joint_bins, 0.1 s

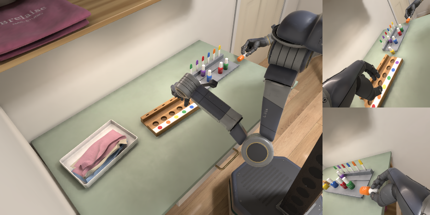R joints 41 36 -17 35 80 -77 -36, 549 -272 45, -6 86 -50, 100 7 0, 8, tips 15 32 124, 23 52 125, 6 57 125, -10 43 56, -22 41 51. L joints 106 40 -82 108 69 -76 -39, 394 347 158, 8 -4 -100, -86 50 -9, 21, tips 15 -28 124, 23 -65 125, 6 -65 125, -10 -40 66, -21 -39 59. Torso joints 616. Base. Camera -196 856 895, 60 -39 -70, -61 -79 -8

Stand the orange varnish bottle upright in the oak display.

132 119 124 149 121 126 139 0 128 128 128 128 128 128 128 128 128 128 128 128 128 128 128 127 129 129 128 128 128 129 57 128 128 128 128 128 128 128 128 128 128 128 128 128 128 128 127 128 128 128
